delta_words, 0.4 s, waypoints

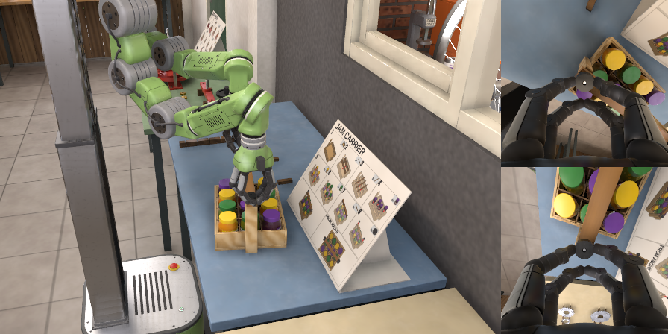R 4 660 1039, 0 100 0, 92 0 39, 21, tips 18 -18 146, 18 19 146, -18 5 142, -18 -6 142. L -35 660 1314, 0 100 0, 66 0 -75, 21, tips 19 18 146, 18 -19 146, -18 -6 142, -18 6 142. Base. Camera 841, 0 48 88, 100 1 0

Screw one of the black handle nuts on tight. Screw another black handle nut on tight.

R left 16 away 1 cw 53 close 15t500515494i500479492m500493496r500508496 L left 4 away 15 cw 53 close 15t500485494i500521492m500507497r500493497 B500500500
